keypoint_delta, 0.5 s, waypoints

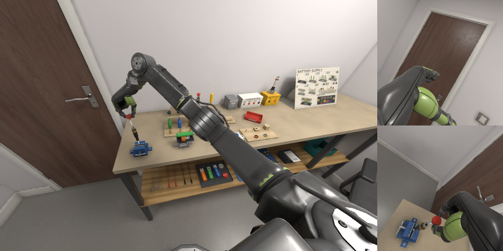R -257 305 446, -1 100 0, -100 -1 -8, 9, tips 16 29 124, 16 61 126, 7 45 63, -10 42 56, -22 42 51. L -409 54 156, 23 16 96, 87 40 -28, 96, tips 15 12 123, 21 -106 124, 4 -106 125, -13 -107 122, -28 -104 102. Base. Head -25 39. Camera 1388, 0 63 78, 100 0 0

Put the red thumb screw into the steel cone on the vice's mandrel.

R500512499492500500509500501t502517495i502483493m500500500r500500500l501500500 L500500500500500500500500499 B500500500
